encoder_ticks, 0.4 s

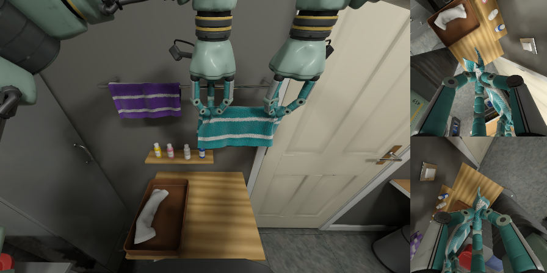R joints 134 36 -91 98 -108 132 17, 429 -179 565, 15 -1 -99, -99 1 -15, 6, tips 0 -15 145, 6 3 147, -11 2 146. L joints 133 9 -90 84 -101 122 34, 432 -16 565, 18 0 -98, 98 -1 18, 6, tips 0 14 143, 9 -3 146, -9 -3 146. Torso joints 506. Base. Head 0 35. Camera 114 -2 708, 82 0 -58, 0 -100 0
3568,2455,1009,3160,820,3555,2246,6,0,-15,145,6,3,147,-11,2,146,3557,2154,1028,3000,902,3435,2437,6,0,14,143,9,-3,146,-9,-3,146,506,0,0,2048,2048,2445

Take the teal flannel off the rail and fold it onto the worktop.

3440,2510,1052,3326,817,3470,2402,7,0,-3,139,-15,-9,131,11,-7,132,3440,2179,1048,3155,886,3353,2600,5,0,4,139,-11,7,133,12,8,132,506,0,0,2048,2047,2446
